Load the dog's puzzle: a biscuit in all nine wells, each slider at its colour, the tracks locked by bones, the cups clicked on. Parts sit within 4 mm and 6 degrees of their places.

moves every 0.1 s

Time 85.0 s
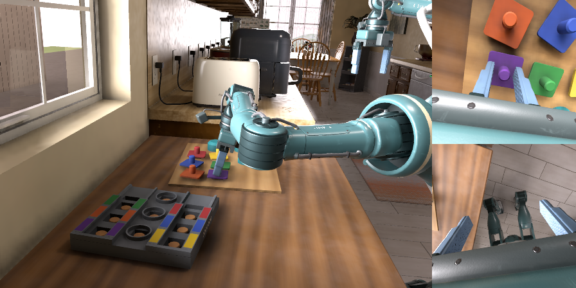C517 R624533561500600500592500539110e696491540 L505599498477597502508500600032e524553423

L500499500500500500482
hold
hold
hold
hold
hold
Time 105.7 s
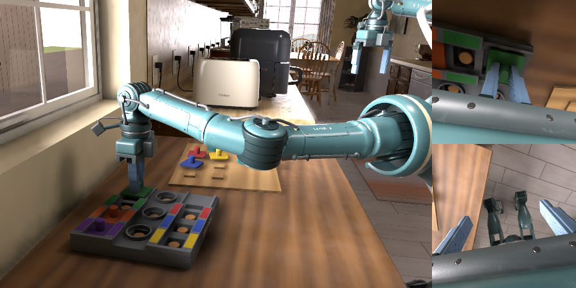C517 R624533561500600500592500539110e695491540 L458595457500600500522500598017e524553423

L500504500500500500506
hold
hold
hold
hold
L499500495
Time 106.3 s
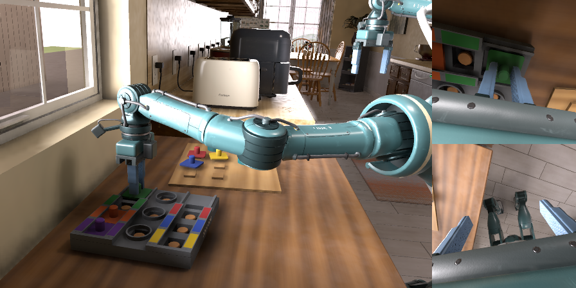C517 R624533561500600500592500539110e695491540 L458596457500600500522500598023e524553423

L497500488
L496500480
L495500474
L494500473
L495500475
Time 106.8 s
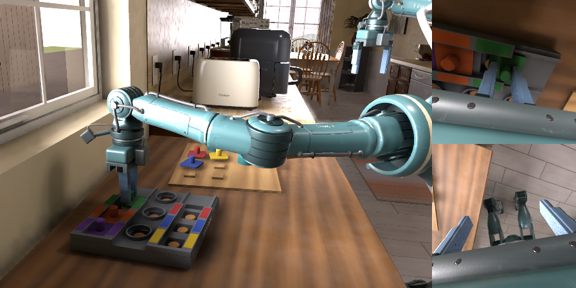C517 R624533561500600500592500539110e695491540 L455596446500600500522500598023e525551420

L496500482
L497500488
hold
L500500498
hold
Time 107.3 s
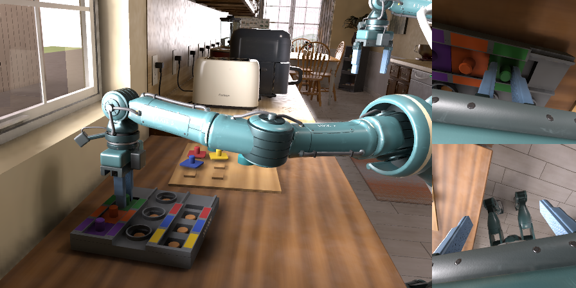C517 R624533561500600500592500539110e696491540 L454596440500600500522500598023e526550419

hold
L501486503
L504473508500499500509
L511471521500497500500
L518476534500496499500
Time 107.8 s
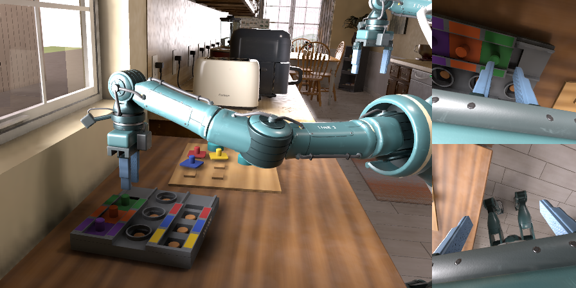C517 R624533561500600500592500539110e695491540 L458586447500600500519500598032e525550420

L523485542500496500500
L525495546500496500500
L526500548500495499500
L526501549500495499500
L526501548500496500500
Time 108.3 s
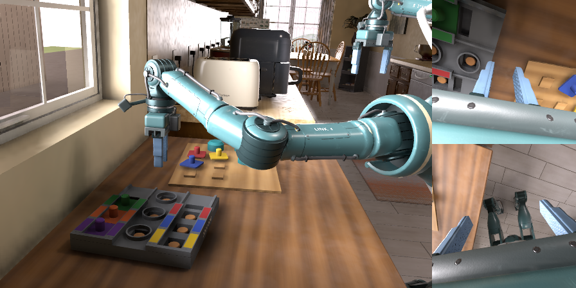C517 R624533561500600500592500539110e695491540 L471583472500600499511501599032e524552424

L526501548501496500500e493508518
L526501548501495499500e493509523
L526501548500495499500e492508527
L525500547500495500500e494509530
L525499547500496500500e495508533
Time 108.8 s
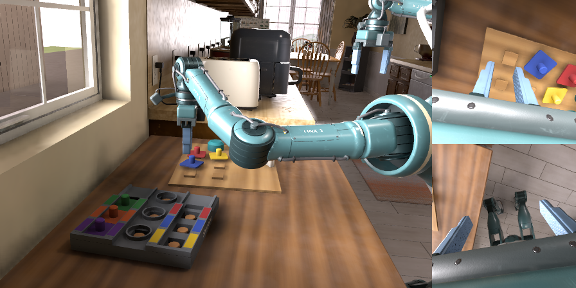C517 R624533561500600500592500539110e695491541 L486583499500600499502501600032e521557437

L526501548501496499500e496505535
L526501548501495499500e498503535
L525500548500495500500e500502538
L525501547500496500500e502501537
L525508546501496500500e503497531
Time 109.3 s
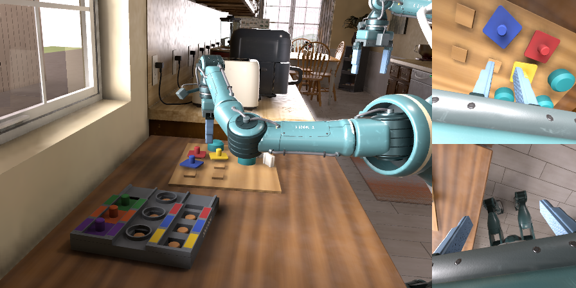C517 R624533561500600500592500539110e696491540 L498583522501600499494501600032e520559457

L523514543501496500500e503493527
L517518531500496500500e503497520
L510518519500497500500
L504512508
L501504502
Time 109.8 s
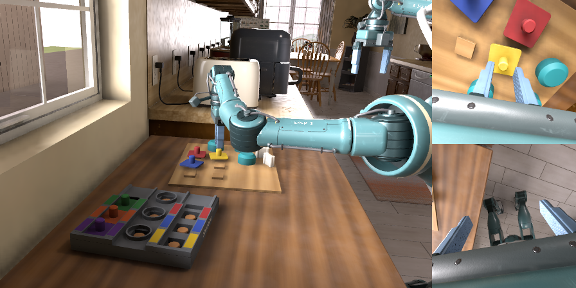C517 R624533561500600500592500539110e695491540 L507591537500600499488501599032e521559467

hold
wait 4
L500500499
hold
hold
hold
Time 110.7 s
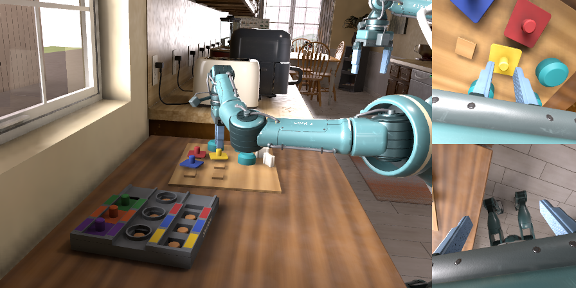C517 R624533561500600500592500539110e695491540 L506591537500600500488500599032e521559466

L499509500
L499517499
L500518499
L500513500
L500507500
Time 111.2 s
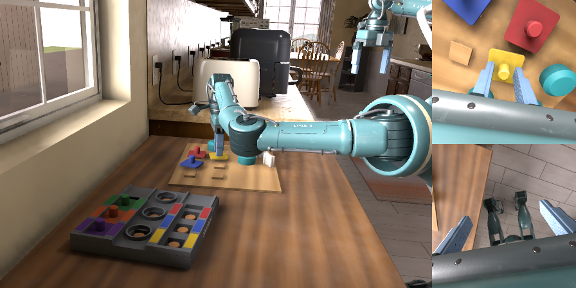C517 R624533561500600500592500539110e695491540 L506598537500600500488500599032e521561465

hold
hold
L500500500500499500482
hold
hold
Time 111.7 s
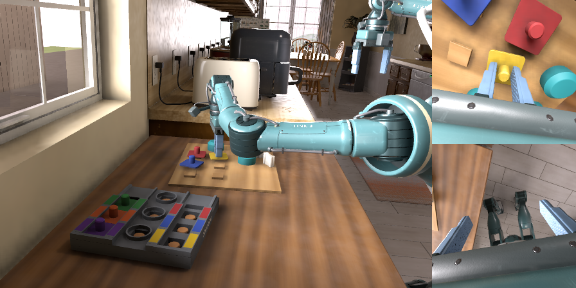C517 R624533561500600500592500539110e695491540 L506599536500600500488500599019e521561465

hold
hold
hold
L500487498500501500496
L499473493500502500500
L498465483500503500500
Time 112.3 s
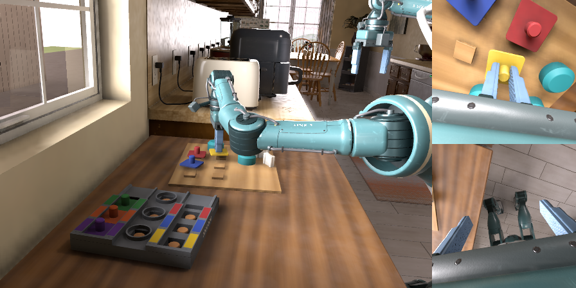C517 R624533561500600500592500539110e695491540 L506593535500600500489500599017e521560464

L496465472500504500500e496485478
L494476461500505500500e495485464
L494489452500505500500e497491455
L493497448500505500500
L493499448499505499500
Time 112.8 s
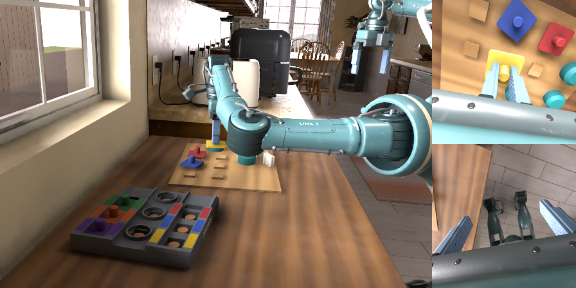C517 R624533561500600500592500539110e696491541 L503582516500600501497499600017e520554444

L493500448499505499500
L493500449500505500500
L493500449500505500500
L493500449499505500500
L493500448499505500500
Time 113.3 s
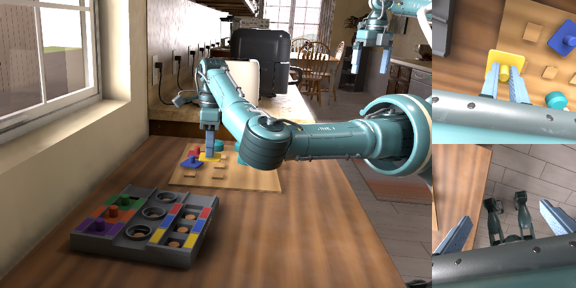C517 R624533561500600500592500539110e696491541 L499582485500600500508500600017e526551418

L493500448500505500500
L493500449500505500500
L492502449500505500500
L493509452500505500500e525498469
L494517458499505500500e522501475
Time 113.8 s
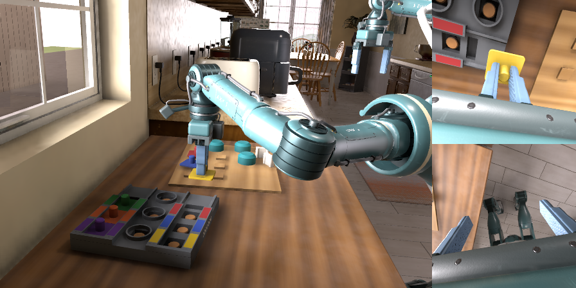C517 R624533561500600500592500539110e696491541 L495584457500600501517499598017e539548398

L496521472
L498521487500501500500
L499513496500501500500
hold
hold
